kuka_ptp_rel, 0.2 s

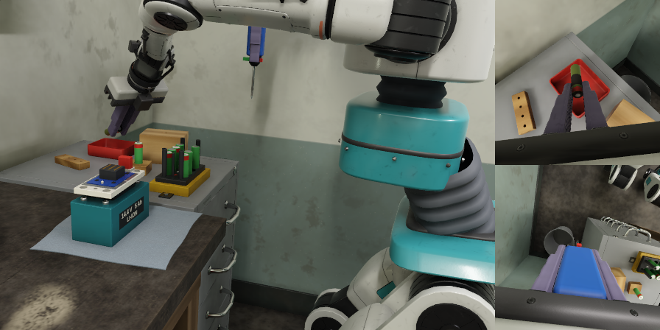R joints 112 52 -90 98 -74 105 -146, 448 -272 258, 0 0 -100, -25 97 0, 42. L joints 94 6 -116 63 -106 38 51, 698 -26 70, 59 -25 -77, -38 -92 0, 17. Torso joints 271. Base. Camera -1 836 329, 36 -89 -29, -92 -40 7

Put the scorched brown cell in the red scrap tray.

R: GRIP(32.0)
L: PTP_REL {A1 -3.03, A2 -2.00, A3 -0.06, A4 -4.74, A5 0.17, A6 -1.57, A7 -2.02}
L: GRIP(11.2)
